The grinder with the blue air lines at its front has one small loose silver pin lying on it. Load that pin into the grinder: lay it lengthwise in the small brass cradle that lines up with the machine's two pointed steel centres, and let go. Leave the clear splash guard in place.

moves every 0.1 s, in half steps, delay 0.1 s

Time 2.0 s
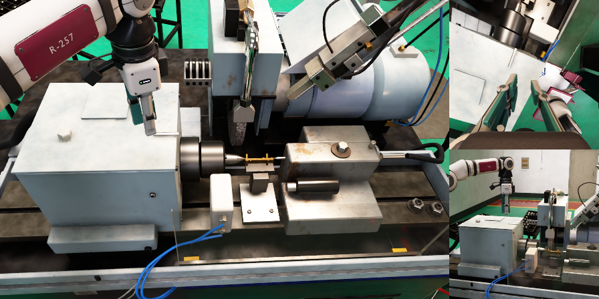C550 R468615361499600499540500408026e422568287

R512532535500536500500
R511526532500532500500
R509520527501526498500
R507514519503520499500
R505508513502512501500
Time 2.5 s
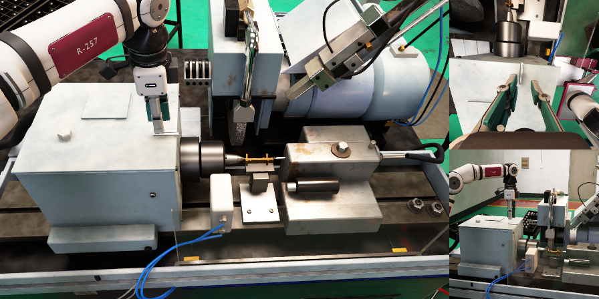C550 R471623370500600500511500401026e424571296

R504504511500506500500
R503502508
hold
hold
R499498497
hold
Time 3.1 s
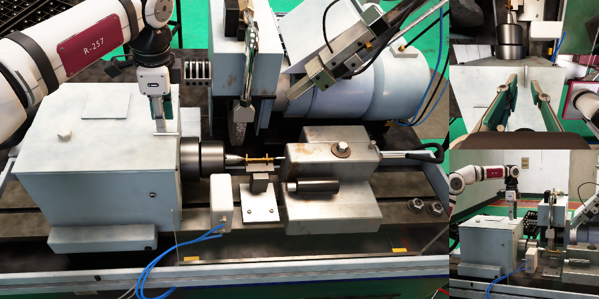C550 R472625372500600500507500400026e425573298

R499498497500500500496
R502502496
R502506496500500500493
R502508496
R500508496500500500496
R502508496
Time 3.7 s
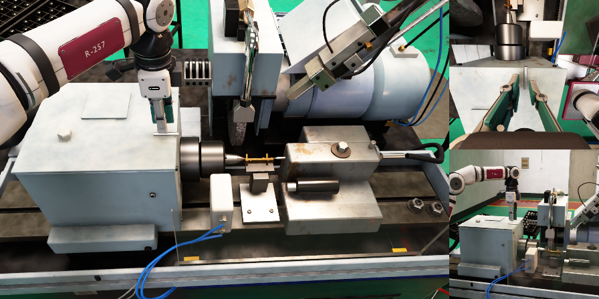C550 R473626372500600500507500400018e425573298

R502506496
R502508496
R500508496
R499508497
R501508498
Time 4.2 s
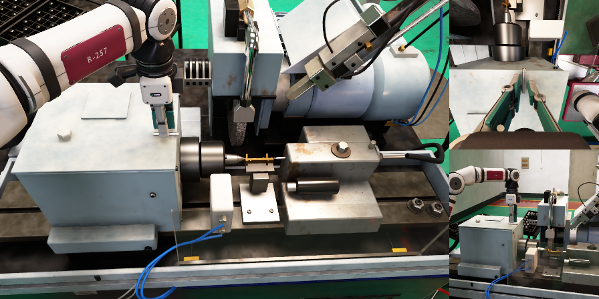C550 R473630371500600500507500400014e425572297

R501506498
R499504497
R498502499
R498500499
R500500500
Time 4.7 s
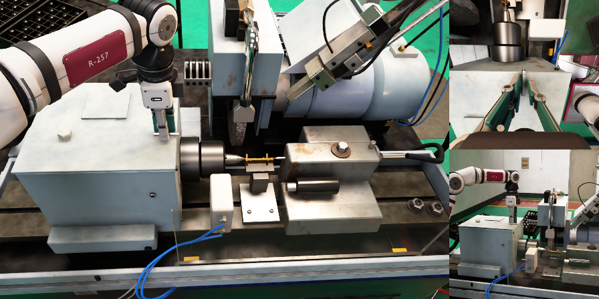C550 R473632371500600500507500400014e425572297

R501502498
R499502497502500501500
R499498497500500500500
hold
hold
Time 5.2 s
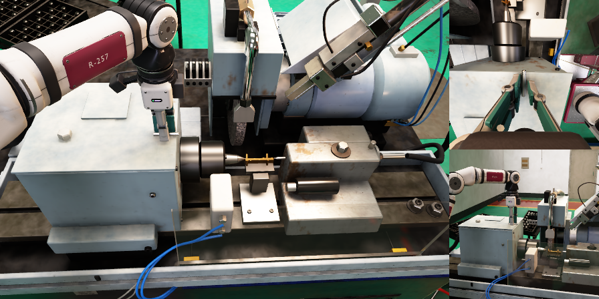C550 R473632371500600500507500400014e425572297

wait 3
R500496500502500501500
R500496500502500501486
hold
R499496497
hold
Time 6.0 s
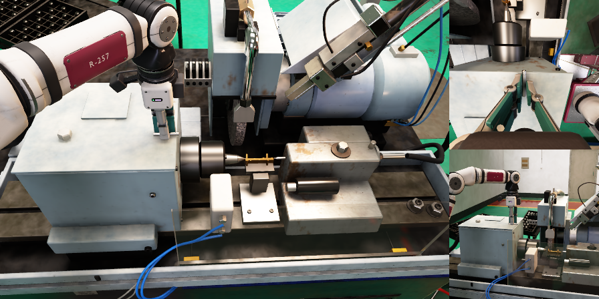C550 R473632371500600500507500400007e425572297

hold
R499492497
R499486497
R501478498
R500474500
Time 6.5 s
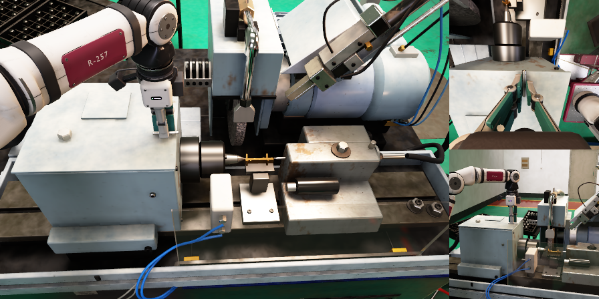C550 R473630371500600501507501400007e425572297

R499482497
hold
hold
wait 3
R498494499
hold
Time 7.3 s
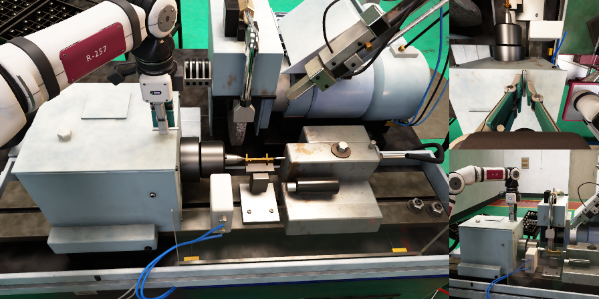C550 R473628371500600500507500400007e425572297

R499496497
hold
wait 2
R520494501
R544494505504500500500
R570498511506500501500
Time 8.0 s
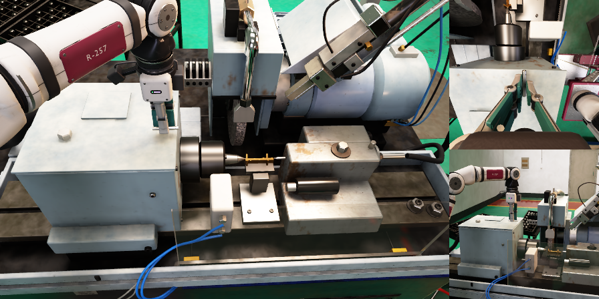C550 R474627371500600500507500400007e426573298

R584502514507500499500
R596512517509500500500
R602524518511500501500
R599536521511500501500
R595546523510500498500
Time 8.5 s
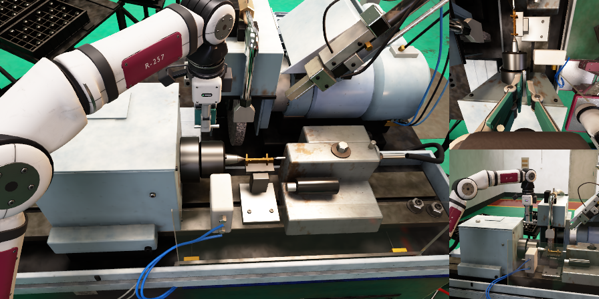C550 R497630375499600507507507401007e439580307

R589558527510500498500
R578568526512500499500
R567576527512500499500
R558582528512500499500
R544578523509502500500
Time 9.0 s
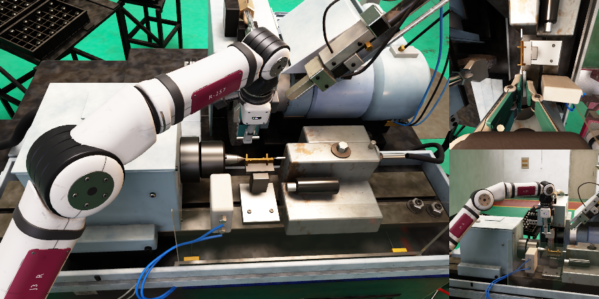C550 R521648382498599516507516402007e455593315

R533568520507502499500
R517550515
R508538511
R502522505
R499514502
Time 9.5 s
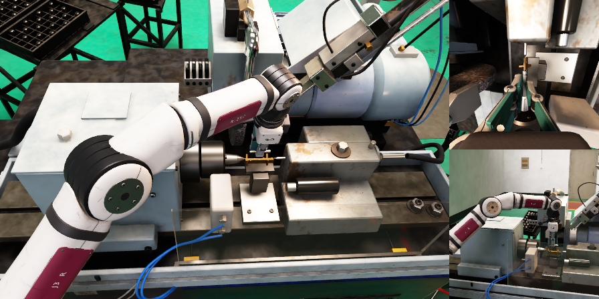C550 R529665387499598521507521402007e462601318

hold
R498498499
hold
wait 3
R498494499
hold
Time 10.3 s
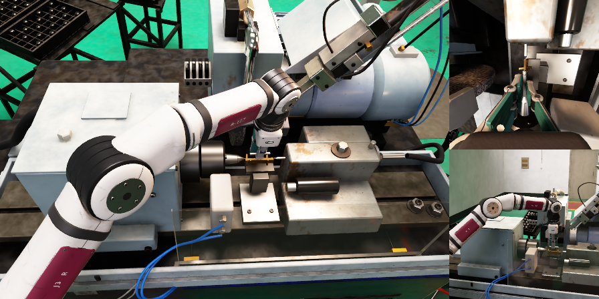C550 R529667388499598521507521402007e462602319

hold
hold
R497498496
R497504496
R496506498
R496508500
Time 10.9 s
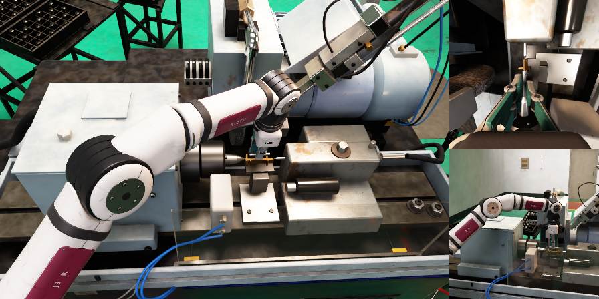C550 R529668388499598521507521402007e462602319

R496508498
R498508499
R497506501
R497502501
R498500499
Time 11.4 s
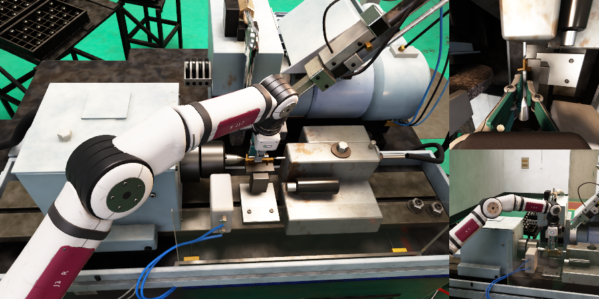C550 R529671388499598521507521402007e462602319

R498500499500498500500
R498502499
hold
R499500497
R498500499
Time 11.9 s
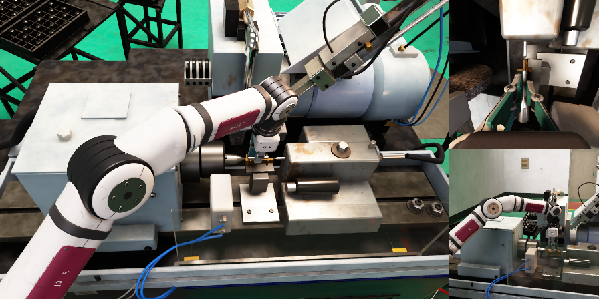C550 R529672388498598521508521402007e462603320

R498502499
hold
R498500499
R498500499
R498502499
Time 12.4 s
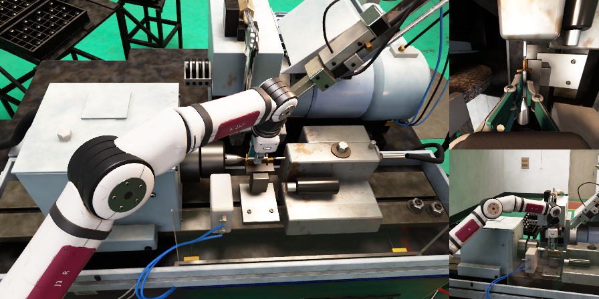C550 R529673388498598521507521402007e462603320

hold
R498496499
hold
hold
R499496497
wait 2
R499496497500500500510
R499496497500500500508
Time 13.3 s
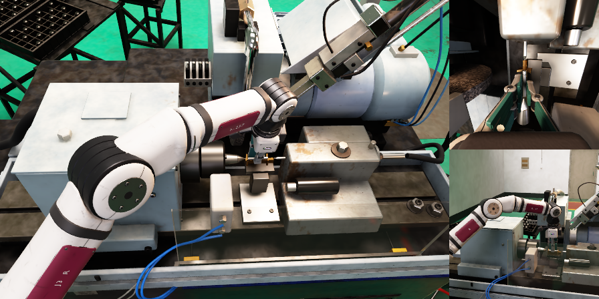C550 R529673389498598521507521402007e462603320

hold
hold
hold
R499490497
R498480495
R497466492
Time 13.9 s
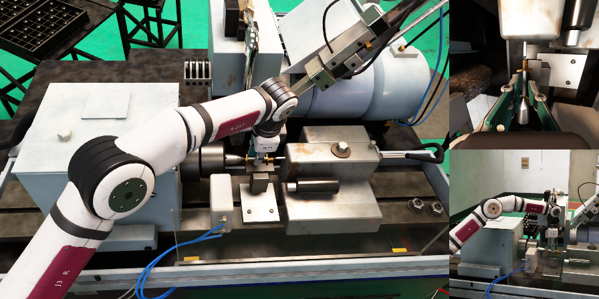C550 R529672388498598521507521402015e462603320

R499450488500500500525
R501430485
R500420482
R498418481
R500428482
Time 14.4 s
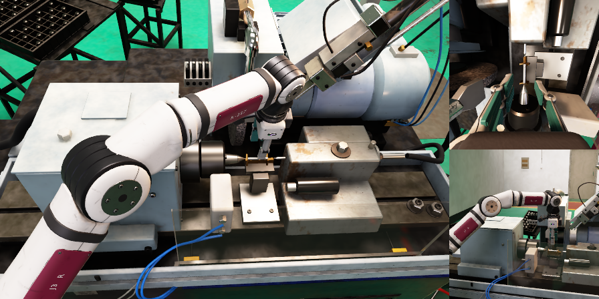C550 R529656385499598521507521402040e461600317

R500446487
R497466492
R497482496
hold
hold
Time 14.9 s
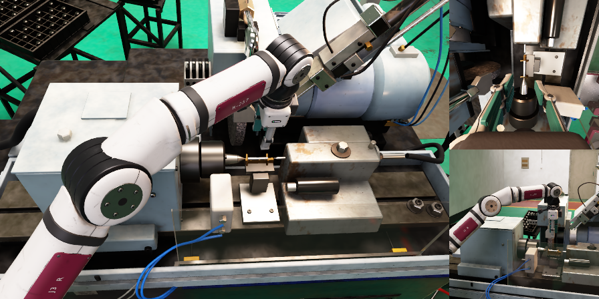C550 R529646383498598521507521402040e462599315

hold
hold
hold
hold
hold
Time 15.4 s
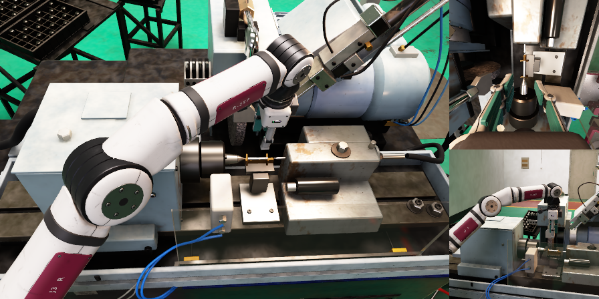C550 R529646383498598521507521402040e462599315

hold
hold
hold
hold
hold
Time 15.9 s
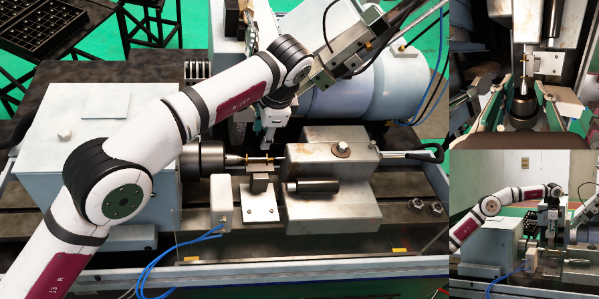C550 R529646383498598521507521402040e462599315

done
